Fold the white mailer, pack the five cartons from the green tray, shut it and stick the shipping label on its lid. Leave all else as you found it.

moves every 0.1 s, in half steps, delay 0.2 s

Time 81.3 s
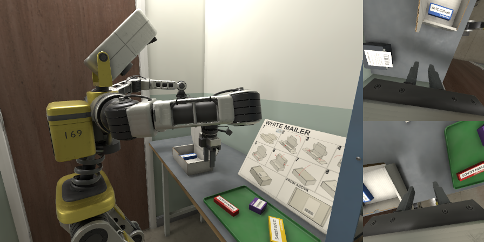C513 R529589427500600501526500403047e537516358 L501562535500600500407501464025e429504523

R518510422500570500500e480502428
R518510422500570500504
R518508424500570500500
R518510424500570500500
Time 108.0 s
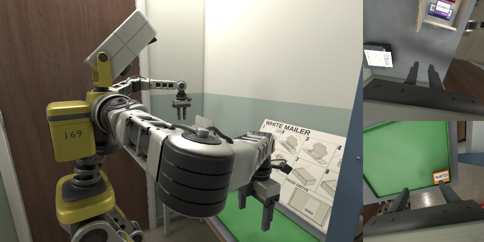C513 R548593352500600500538500408076e502526300 L500562535500600500407501464025e429504522

hold
hold
hold
hold
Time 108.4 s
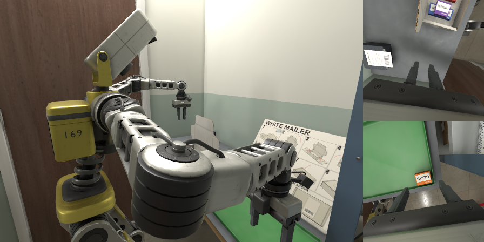C513 R551594341500600500539500408076e495528296 L501562535500600500407501464025e429504523

hold
R502536500500498500500
R504568497500496500500
R502566498500496500500
R500548500
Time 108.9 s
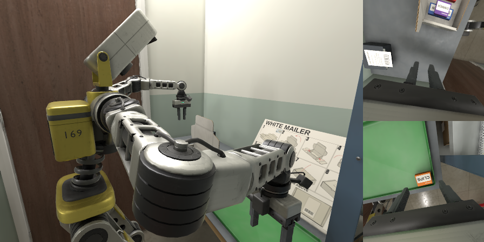C513 R551597341500600499540499408076e496528297 L500562535500600500407501464025e429504523

R500526500
hold
hold
R500498500500500500467
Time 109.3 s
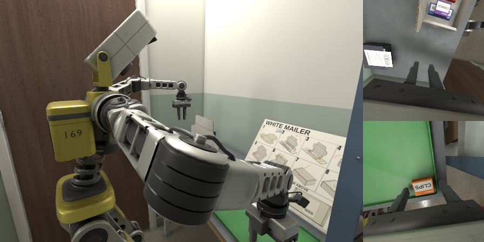C513 R551608341500600499541499409076e499526298 L500562535500600500407501464025e429504523

hold
R500500500
hold
hold
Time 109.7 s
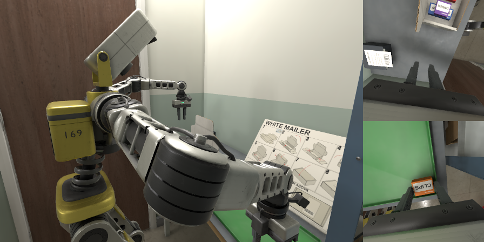C513 R551608341500600499541499409049e499526298 L500562535500600500407501464025e429504523

hold
R499466504
R497434517
R486438553500502500500
R480458588
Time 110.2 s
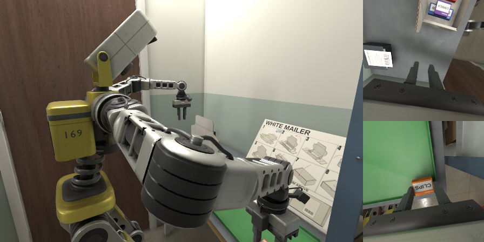C513 R551603341500600499541499409048e498527298 L501562535500600500407500464025e429504523

R477474607500502500500
R473484612
R471488612502504502500
R474490614e570478568
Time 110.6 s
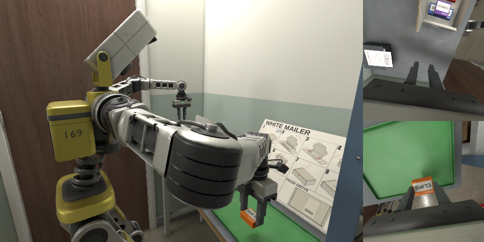C513 R547594361501600499540499408048e505525302 L501562535500600500407500464025e429504523

R474490614500502500500e571472578
R473488612500502500500e567474587
R473488612502504500500e560478594
R473488612e550480599
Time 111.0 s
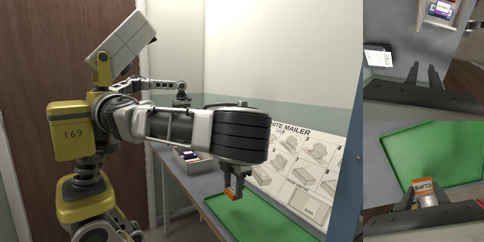C513 R541592386500600499538499407048e521520316 L501562535500600500407500464025e429504523

R473490612502502500500
R473490612500504500500
R471492610
R466498607
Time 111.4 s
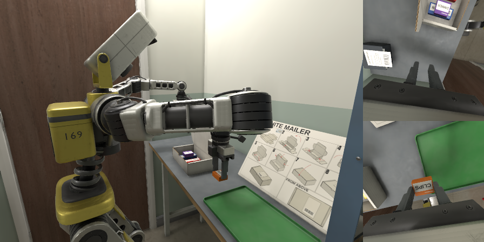C513 R535589411501600499535499406048e533515339 L500562535500600500407500464025e429505522

R464498607
R465498609
R467498609e490502605
R466502607e482504602
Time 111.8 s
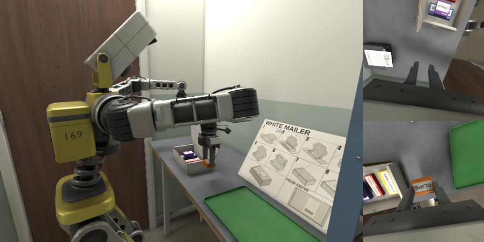C513 R528589435500600499534499406048e537515364 L501562535500600500407501464025e429504522

R468512602e474512601
R470526594e468520592
R482546562
R492564528
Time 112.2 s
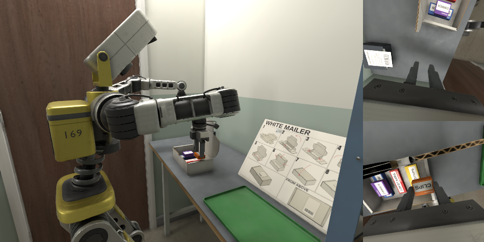C513 R520590458500600499534499406048e533516388 L500562535500600500407501464025e429504523

R501558506
R502544500502498500512
R502522500
hold
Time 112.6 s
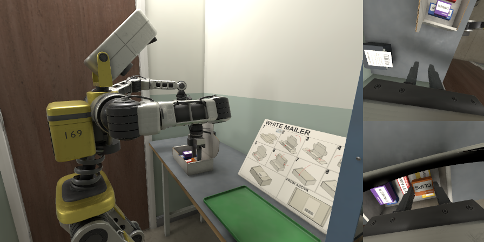C513 R518602464501600499535499406048e529523397 L501562535500600500407501464025e429504522

hold
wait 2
R502460498
R503418491500500500497
R505412469
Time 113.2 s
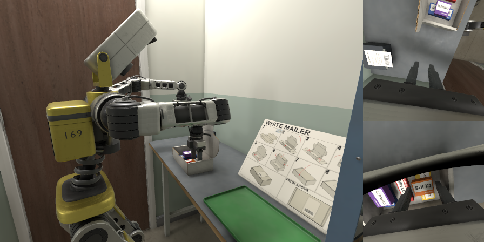C513 R518604464501600500535499406060e529525397 L501562535500600500407501464025e429504523

R509426444498504502492
R511448440501526504500
R509468444501548506493
R508476450501558506500
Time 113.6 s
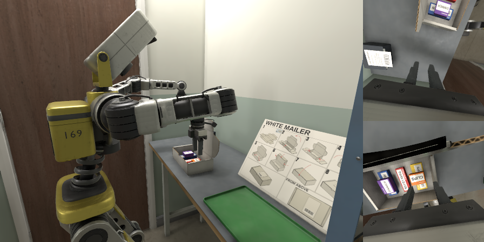C513 R520587458500600500534500406049e532515389 L500562535500600500407501464025e429504523

R511474456501562506492
R512468462501564506500e505476453
R513462470503564506492
R517456481503564506500
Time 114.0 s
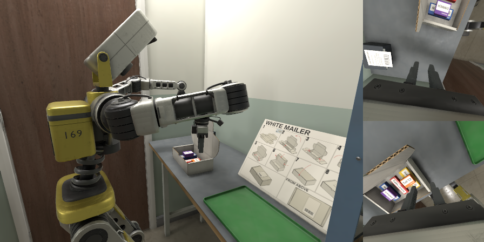C513 R522580446497600502493502400034e535511375 L500562535500600500407501464025e429504523

R519454493501566508500 L503500495498500500500
R521452503501566508500 L521500476494500499500
R526454508503564506500 L537498456491500497500
R532464513503564506500e494476499 L546498446489500496500
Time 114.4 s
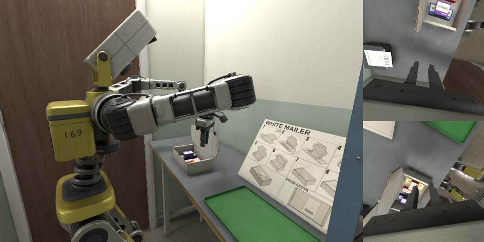C513 R525570442494600507446502416026e535506367 L501562535500600500407500464025e430504522

R539472518503562506500e495482507 L546498446489500496500
R551484528501546504500 L546498446489502496500
R560494533500530502500 L542500449489502496500
R540500522500516502500 L526500470493500497500
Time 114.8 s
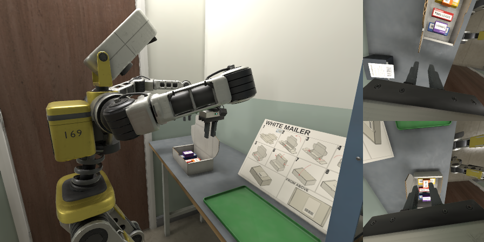C513 R532562445494599512412500452026e534502366 L510562524503600492407500464025e437505519

R513500508
L500498500
hold
R500504500 L500504500
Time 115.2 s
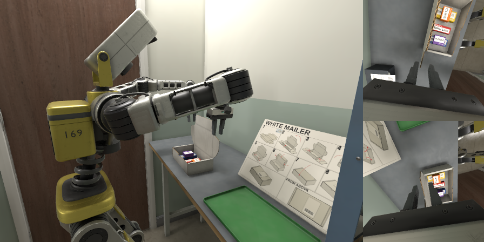C513 R541561449494599512406499466026e534503371 L516562517505599487407500464025e441506517

R498520500 L498520500
R496536501 L496536503e497510505
R498538500 L498540502e498508502
R500530500502500500474 L500530500500500500475e500510502
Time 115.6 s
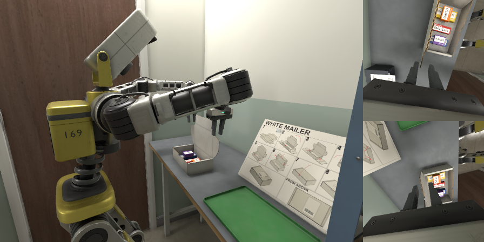C513 R541563449494599512406499465026e534504371 L516563517505599487407500464025e441507517

R500516500 L500516500
L500504500
hold
R498502498498504500500 L500500500500496500500
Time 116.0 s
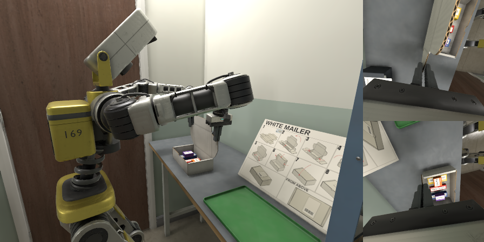C513 R540569450494599513406499465002e535506371 L515570517505599487407500464002e441509518

R491502497498524500500 L493500497500478500500
R483502497498544500500 L487500492500454500500
R477502498498562500500 L482500487500436500500
R474502500498574500500 L481500483498428500500e471480511
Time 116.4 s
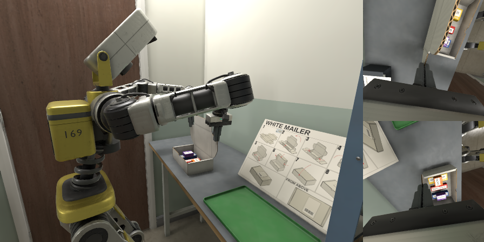C513 R540569449496599514404499473002e535506370 L515570517506599488409501458002e440509519

R470502505498578502500e490472514 L482500479498422502500e476472504
R471502509498580502500 L484500476498420502500e484474501
R472502513498582502500 L488500474498418502500e491476497
R474502516498582502500 L491500471498418502500e501474492
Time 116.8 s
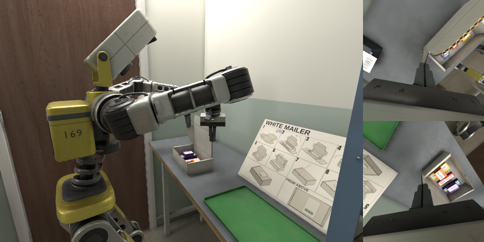C513 R535569449504599515403500525002e534501370 L511570513513599493444501417002e433504521

R477502520499582504500 L497500470498418502500e510474486
R481502521499580504500 L501500471498420502500e517474481
R485502523499574504500 L504500473498428502500
R487504518502562500500 L504502477500438498500
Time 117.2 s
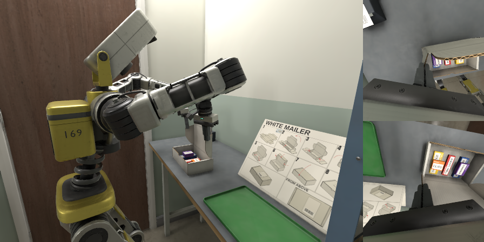C513 R529569453512599510437500577002e531496378 L509570508515599501504501400002e432499520

R479510507508538487500 L491508481503464483500
R469516495512512472500 L475516486509488470500e451496522
R464524490514502461500 L466524487514498461500e440512530
R464530488516500459500 L466528487516500459500e442518530
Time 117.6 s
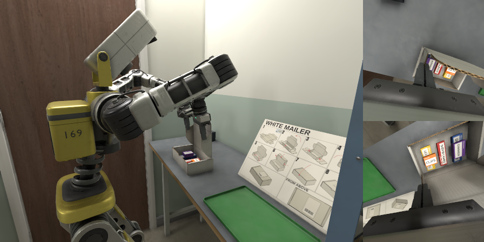C513 R526570456520598506476499597002e527492386 L509570503518598510546500411002e433494517

R464532488518498459500 L466532487516502459500e450532528
R468534489516500461500 L470536487514502461500e458564531
R472536490516500461500e468526576 L474538488512500462500e456590531
R474538492514500459500e480558576 L476540490512500462500e462604526
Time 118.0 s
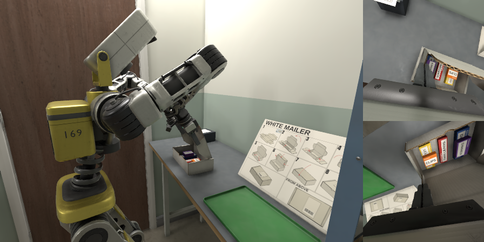C513 R519576453550585517476495597002e520486394 L501576500549584522546496411002e420498524

R477540494516500459500e486588575 L478542491514500461500e462610516
R479542495518500459500e485606569 L483544493516500459500e462614506
R483532497513500470500e486588549 L485534494511502470500e471586499
R490516500506500485500e491544522 Le486538498
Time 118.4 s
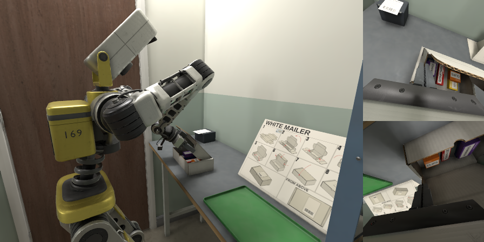C513 R513584451574562526474492596002e514497411 L496584498573561530544491411002e411521530

L498506498502500500500
L502502500500500502500
L502502500
hold
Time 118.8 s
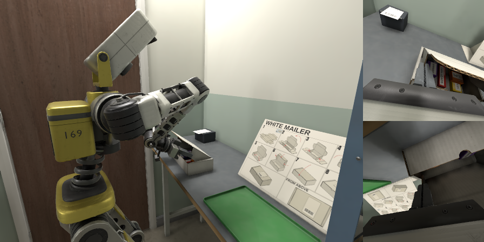C513 R511588450583548529472490596002e512509417 L494588497581548533542490410002e407532530

L500502502500502502518
L501502504
L490496504
L475486498
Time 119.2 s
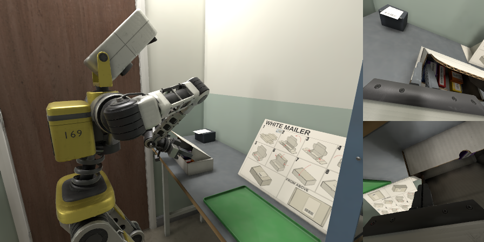C513 R511588450583548529472490596002e512509417 L494588497582548532542489410020e407532530

L462488514
L457498558
L472506579495504509495
L501508571485510521500
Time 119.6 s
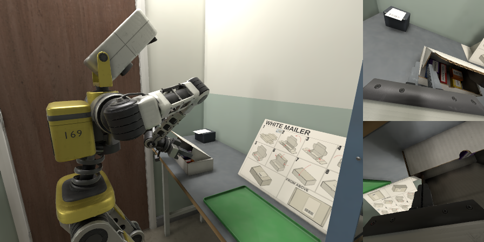C513 R511588450583548529472490596002e512509417 L488586500581548532542490410020e400531530

Re500502500 L525504557478512526494e488452500
Re502502500 L539500538476512526500e527444506
L546498519477512524500e558444505
L548498510479512524500e571436503
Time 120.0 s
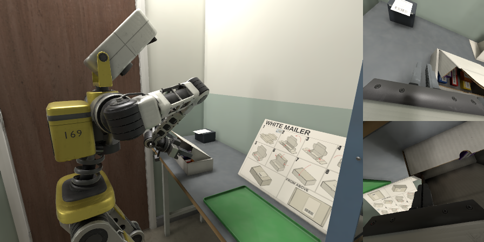C513 R511588450583548529472490596002e512509417 L489587515575563520537485408012e387523529

L546498511481512521500e576432496
L541498506483510519500e575438490
L537500502485508519503e567458487
L537500502487506518500e553486491
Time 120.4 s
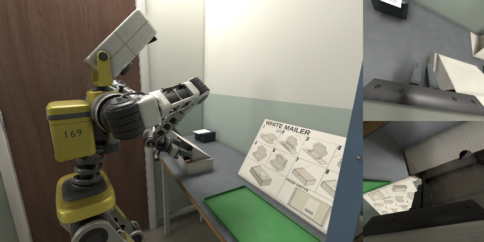C513 R511588451582549529472490596002e512509417 L499587517564577503532477408012e402509529

L536500500486506516494
L538502494483510519494
L550506472474516528500e566554495
L562510445467520536500
